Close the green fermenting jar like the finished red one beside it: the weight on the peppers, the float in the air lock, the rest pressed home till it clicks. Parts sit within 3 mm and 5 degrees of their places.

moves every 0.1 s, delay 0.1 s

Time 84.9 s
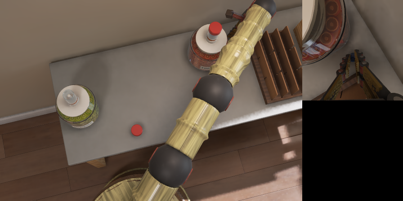C576 R585855405484599505530500595011e544749317

hold
hold
hold
R500483498
R500467498
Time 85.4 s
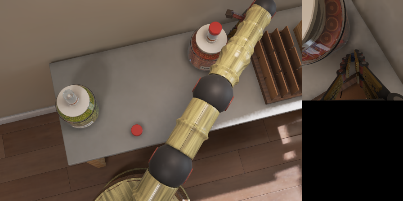C576 R585855405484599505530501595011e544749317

R502453498
R502450495
R505446493500500500500
R507445490
R509446484
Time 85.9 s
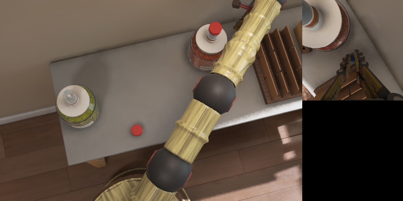C576 R587831404485599506530499595011e543736314

R509449477
R503456467
R493464459
R477474456
R465482459
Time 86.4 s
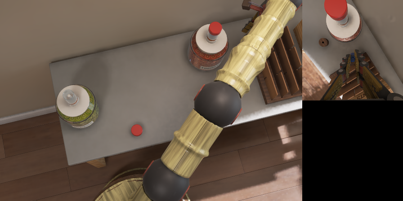C576 R588809389485599506530499595011e541715302

R457487463
R454488468
R452489471
R450489473
R449488475
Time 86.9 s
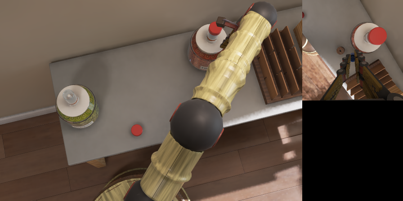C576 R565803372485599506530499595011e526694286

R449487477
R448487478
R448487479
R447487480
R447486481
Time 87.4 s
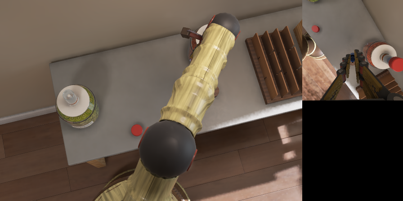C576 R538796361485599505531499595011e510681272

R447486482
R447486483
R447486483
R447486483
R447486484
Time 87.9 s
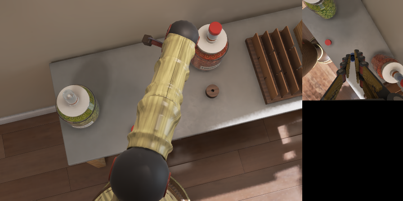C576 R510790352485599505531499595011e498674259

R446486484
R446486485
R446486485
R446487486
R445488486
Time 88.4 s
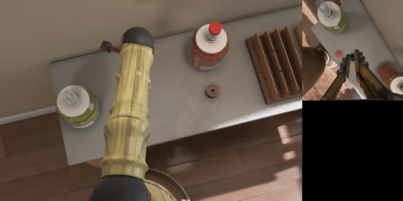C576 R482783345486599505531500595011e489670247

R445488486
R445489486
R445491487
R445494487
R445500488501500501500
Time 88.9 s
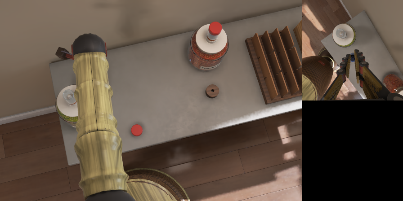C576 R453779338486599505530500595011e485669241

R448506488
R461515490
R475521494
R489520497
R497514499
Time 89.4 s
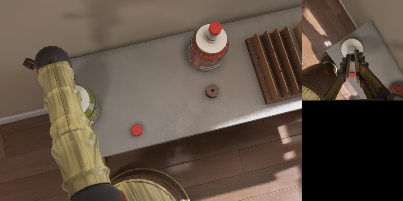C576 R433786334486599505531499595011e481670243

R501506500500499501500
R501502500
hold
hold
hold
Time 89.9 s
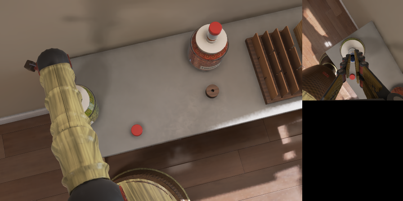C576 R432789334485599505530500595011e480671245

hold
hold
R502498500
R503499500
R503499500
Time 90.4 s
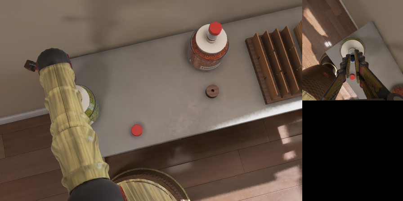C576 R433789334485599505530500595011e480671245

hold
hold
R499501499
R497505499499500501500
R498512499
